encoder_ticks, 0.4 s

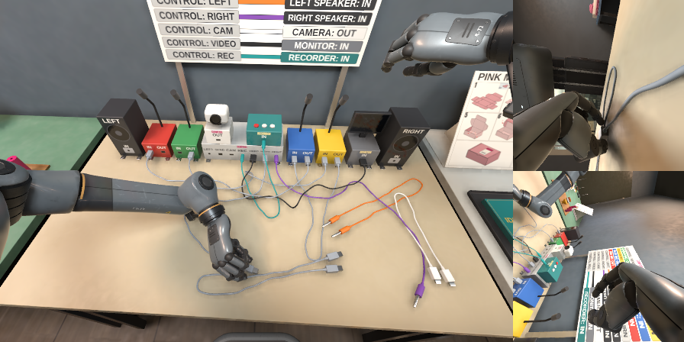R joints 30 126 -36 124 11 17 53, 553 -268 394, 73 -2 -69, 27 93 26, 11, tips 16 27 123, 25 65 125, 6 44 74, -13 41 67. L joints 63 51 -105 92 -31 70 2, 312 27 17, -22 -70 -68, 97 -8 -24, 11, tips 14 -28 123, 25 -67 124, 6 -44 75, -13 -40 66. Torso joints 630. Base. Head 0 50. Camera 126 0 600, 64 0 -77, 0 -100 0
2389,3477,1637,3459,2168,2246,2651,11,16,27,123,25,65,125,6,44,74,-13,41,67,2767,2633,859,3098,1695,2844,2068,11,14,-28,123,25,-67,124,6,-44,75,-13,-40,66,630,0,0,2048,2048,2618

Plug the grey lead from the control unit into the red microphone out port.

2386,3477,1640,3457,2167,2247,2653,11,17,27,123,25,65,125,6,44,74,-13,41,66,2766,2629,857,3094,1695,2844,2070,3,17,-34,124,25,-61,125,6,-44,75,-13,-40,66,630,0,0,2048,2048,2618
